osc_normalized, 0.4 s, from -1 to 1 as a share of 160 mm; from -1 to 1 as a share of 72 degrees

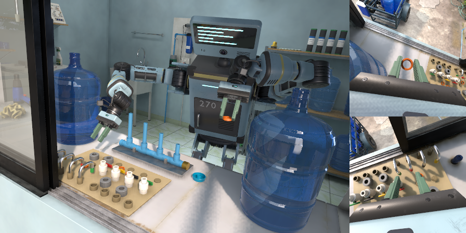R 575 -437 160, 65 -18 -74, -27 -96 0, 41. L 601 123 382, 67 -1 -75, 0 -100 2, 30. Base. Camera 1436 219 608, -90 -31 -29, -35 93 10

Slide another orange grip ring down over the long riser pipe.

[0.095, -0.277, -0.428, 0.000, 0.003, -0.046, 0.26, 0.000, 0.000, 0.000, 0.000, 0.000, 0.000, 0.98, 0.000, 0.000, 0.000]
